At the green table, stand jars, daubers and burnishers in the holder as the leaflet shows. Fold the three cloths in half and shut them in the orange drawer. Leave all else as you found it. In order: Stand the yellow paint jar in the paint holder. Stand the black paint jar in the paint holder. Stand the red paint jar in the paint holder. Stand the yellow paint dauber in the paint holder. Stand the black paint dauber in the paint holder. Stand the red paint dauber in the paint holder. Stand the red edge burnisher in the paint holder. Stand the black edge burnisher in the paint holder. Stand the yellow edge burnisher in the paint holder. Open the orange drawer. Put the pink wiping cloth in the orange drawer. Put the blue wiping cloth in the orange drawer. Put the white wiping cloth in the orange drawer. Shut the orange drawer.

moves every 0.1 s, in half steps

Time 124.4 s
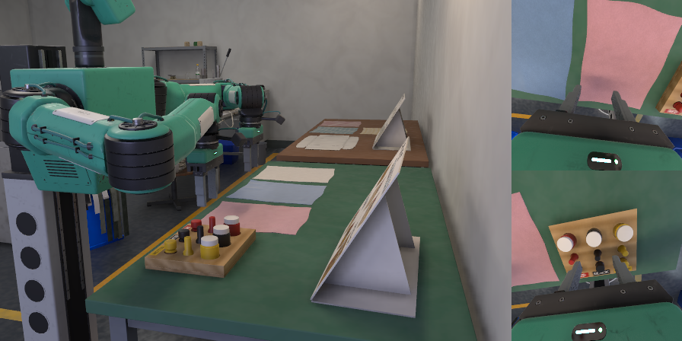C512 R469580524500600500473500404059e454533432 L495580616500600499472499404059e470529704

B484521500
B480527500
B477531500
B473537500
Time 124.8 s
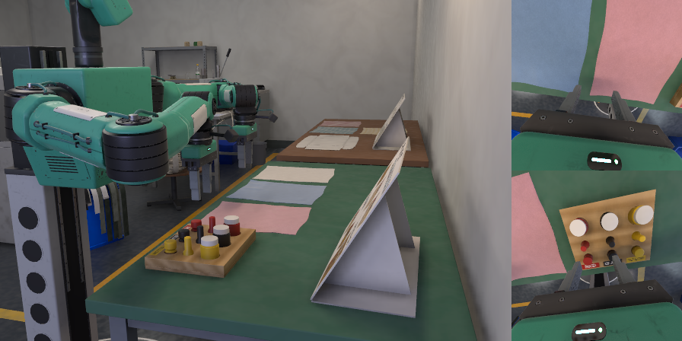C512 R465579536500600500473500404059e449533445 L491580627500600499472499404059e466529716

B469541500
B466544500
B464548501
B462551501
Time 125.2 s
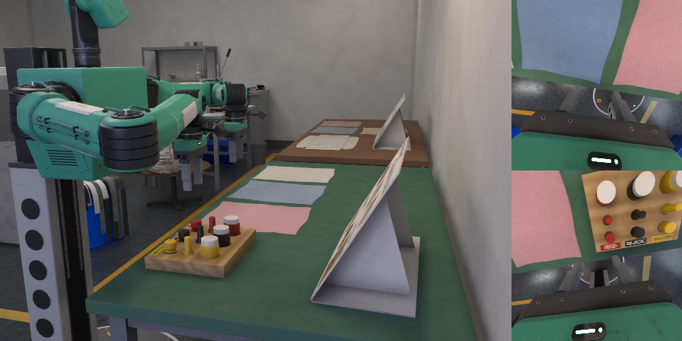C512 R455579561500600500473500404059e441533466 L482580652500600499473499404059e457529738

B459554500
B457557500
B456559500
B455560501
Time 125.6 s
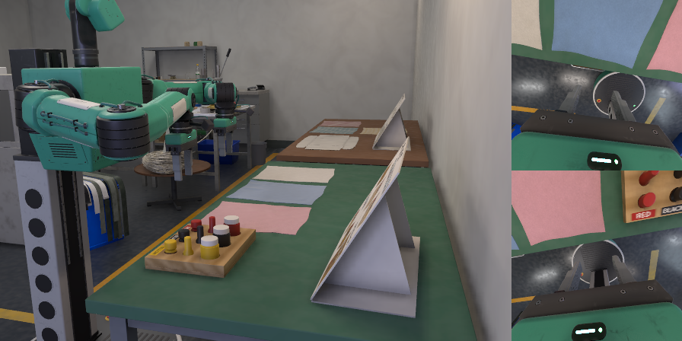C512 R445579589500600500473500404059e431533494 L471580680500600499473499404059e447529766

B454560501
B455560500
B456560500
B456559500
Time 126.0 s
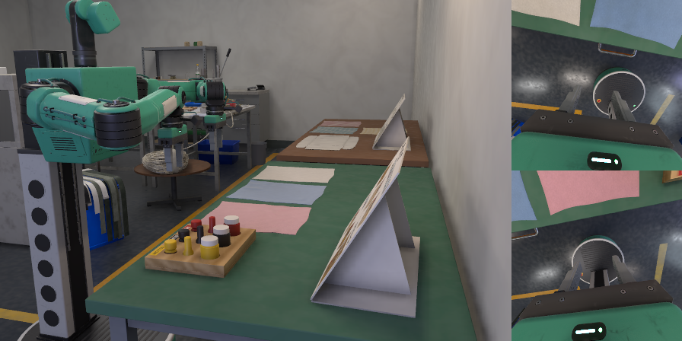C512 R434579619500600500473500404059e420533524 L460580710500600499473499404059e436529795

B456558500
L496498500 B458555500
B460553501
B462550501
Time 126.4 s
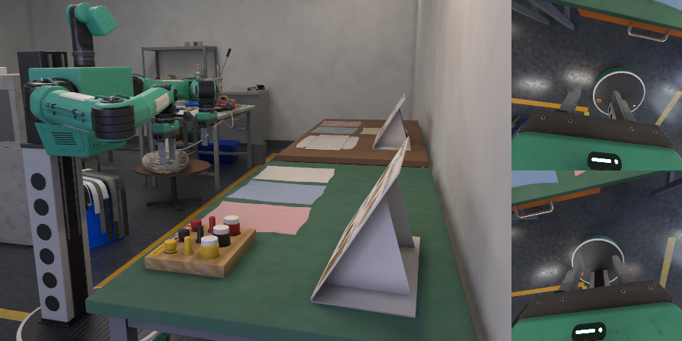C512 R424579643500600500473500404059e409533551 L450580734500600499473499404059e425529823

B464548500
B468543500
B471539500
B474534500
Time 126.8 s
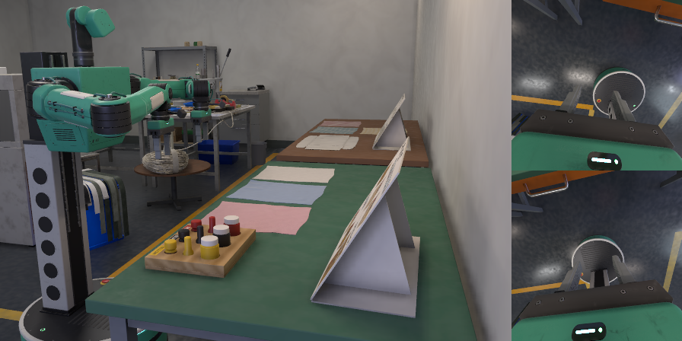C512 R416579667500600500473500404059e401533573 L441580758500600499473499404059e417529845

B477530500
B481525500
B485520500
B489515500
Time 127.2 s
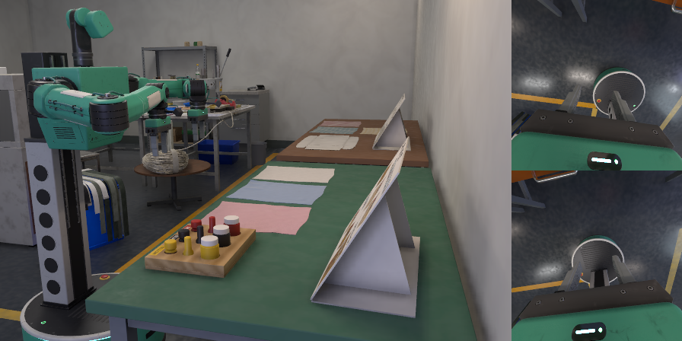C512 R411579678500600500473500404059e396533586 L437580770500600499473499404059e412529857

B493509500
hold
hold
hold
